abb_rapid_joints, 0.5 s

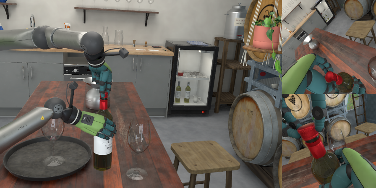R joints 37 17 -40 94 22 -53 81, 651 13 976, 23 75 -62, 95 -30 -1, 66, tips 14 4 124, 21 85 125, 4 86 125, -13 85 121, -27 82 109. L joints 99 -11 -96 37 71 -115 123, 650 11 1114, 0 0 -100, -11 -99 0, 24, tips 16 -26 124, 24 -64 125, 6 -66 125, -10 -43 56, -22 -42 51. Camera 805 -998 1425, -2 96 -29, 100 3 6
T_ROB_R: MoveAbsJ [37.0,16.7,-39.9,94.1,21.8,-53.5,81.5], vmax, fine, tool0;
T_ROB_R: g_MoveTo 66.1;
T_ROB_R: Set_thumb [14.4,4.4,124.2];
T_ROB_R: Set_index [21.0,84.9,125.4];
T_ROB_R: Set_middle [3.9,86.1,125.2];
T_ROB_R: Set_ring [-12.5,85.0,121.0];
T_ROB_R: Set_little [-27.2,82.2,108.8];
T_ROB_L: MoveAbsJ [98.7,-10.9,-95.5,36.7,70.9,-115.4,123.4], vmax, fine, tool0;
T_ROB_L: g_MoveTo 23.7;
T_ROB_L: Set_thumb [15.6,-26.2,124.1];
T_ROB_L: Set_index [23.7,-64.1,125.3];
T_ROB_L: Set_middle [6.0,-65.7,124.7];
T_ROB_L: Set_ring [-10.0,-43.2,55.9];
T_ROB_L: Set_little [-21.9,-41.5,50.6];

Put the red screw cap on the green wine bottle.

T_ROB_R: MoveAbsJ [37.0,16.7,-39.9,94.0,21.6,-53.4,81.5], vmax, fine, tool0;
T_ROB_R: g_MoveTo 51.2;
T_ROB_R: Set_thumb [14.7,36.7,120.3];
T_ROB_R: Set_index [20.3,68.0,124.1];
T_ROB_R: Set_middle [5.0,75.9,123.9];
T_ROB_R: Set_ring [-12.0,79.1,121.3];
T_ROB_R: Set_little [-27.2,82.1,108.8];
T_ROB_L: MoveAbsJ [98.8,-9.8,-95.1,38.7,71.2,-115.9,124.4], vmax, fine, tool0;
T_ROB_L: g_MoveTo 8.7;
T_ROB_L: Set_thumb [18.5,-48.5,117.3];
T_ROB_L: Set_index [22.0,-52.4,122.3];
T_ROB_L: Set_middle [5.9,-56.8,121.6];
T_ROB_L: Set_ring [-10.1,-43.5,55.9];
T_ROB_L: Set_little [-21.2,-40.7,51.0];
